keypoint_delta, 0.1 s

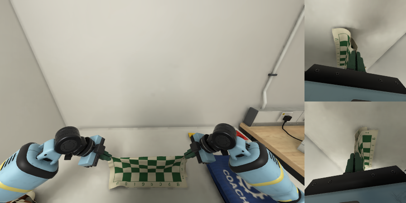R 171 445 335, -41 87 28, 5 33 -94, 2. L -211 449 327, 38 87 31, -2 -33 94, 2. Base. Head 0 25. Camera 1442, 0 42 91, 100 0 0

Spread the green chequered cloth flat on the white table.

R498514522504507487503502495 L500514522498507487498502495 B500500500 E500501
